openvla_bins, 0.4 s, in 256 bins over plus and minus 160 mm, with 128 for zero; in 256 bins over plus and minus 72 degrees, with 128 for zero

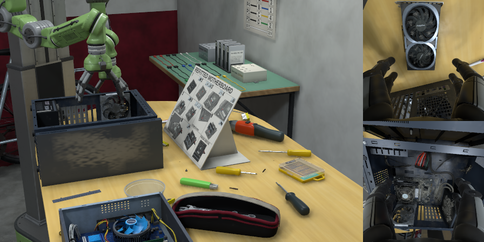R -284 -90 1789, 1 94 33, -92 14 -36, 126, tips 18 -74 147, 18 74 147, -18 74 146, -18 -74 146. L -300 -96 2211, 3 94 34, 100 -2 -3, 118, tips 19 67 147, 18 -67 146, -18 -67 147, -18 67 147. Base. Camera 759, -2 -94 -34

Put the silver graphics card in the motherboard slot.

128 128 128 128 128 128 254 128 128 128 128 128 128 128 128 128 128 128 128 124 147 139 128 129 129 239 128 128 128 128 128 128 128 128 128 128 128 128 128 128 128
